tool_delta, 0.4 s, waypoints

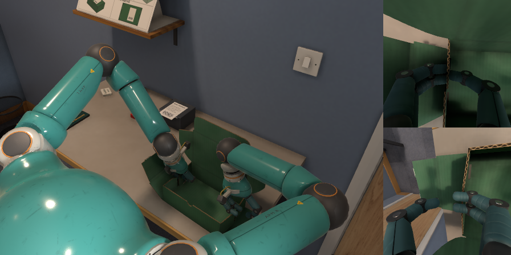R 173 810 623, 25 95 -19, -74 31 60, 22, tips 0 -22 129, 12 17 129, -12 17 129. L -15 836 809, 21 92 34, 78 5 -62, 0, tips 0 10 129, 12 -7 130, -12 -6 131. Base. Camera 871, 1 61 79, 100 -2 0

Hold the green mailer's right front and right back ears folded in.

R500500508502500499507t500500500i500509505m500506504 L499500503500499500517t500508501i500492501m500490500 B500500500
